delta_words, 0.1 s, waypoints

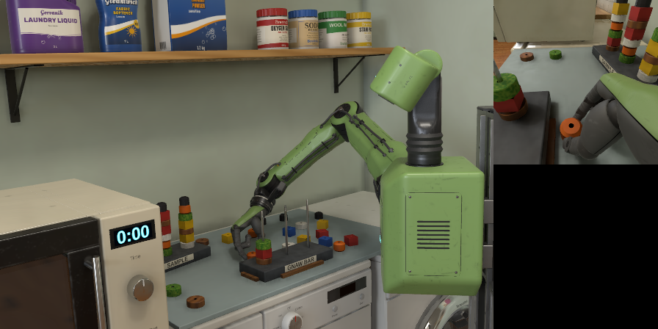R -10 478 1385, 16 85 -51, -95 0 -30, 12, tips 15 27 124, 15 64 125, 7 44 71, -10 41 62. Base. Camera 508, -1 17 99, 100 5 0

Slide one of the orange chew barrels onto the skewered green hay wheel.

R left 1 close 12t501516495i502485495m500500496r500500496 B500500500
